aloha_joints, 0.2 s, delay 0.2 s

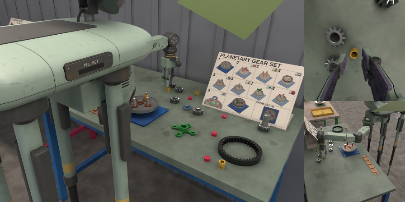R joints -50 100 86 70 82 97 85, 825 160 58, 0 0 -100, -97 26 0, 33. Torso joints 621. Base. Camera -328 -575 600, 72 54 -44, 60 -80 1
[-0.880, 1.745, 1.500, 1.217, 1.431, 1.697, 1.484, 0.27, 0.621, 0.000, 0.000, 0.000]

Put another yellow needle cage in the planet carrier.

[-0.888, 1.708, 1.525, 1.240, 1.455, 1.659, 1.475, 0.27, 0.621, 0.000, 0.000, 0.000]
